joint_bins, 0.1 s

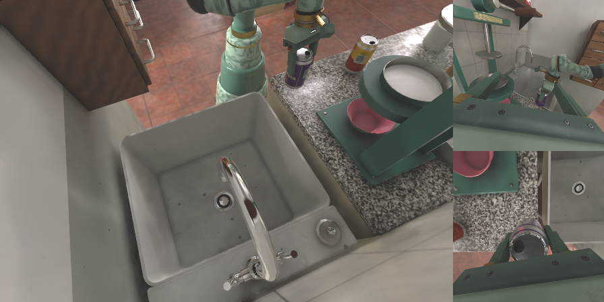R joints 48 7 -50 82 75 -123 -98, 497 -42 481, 18 4 -98, 18 -98 -1, 62. L joints 43 68 -48 109 155 -32 107, 486 197 708, 46 -88 -11, -88 -45 -11, 110. Torso joints 496. Camera 905 -428 934, -44 14 -89, 38 93 -5

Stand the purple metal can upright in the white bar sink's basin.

128 128 128 129 129 127 128 143 128 128 128 128 128 128 128 255 128
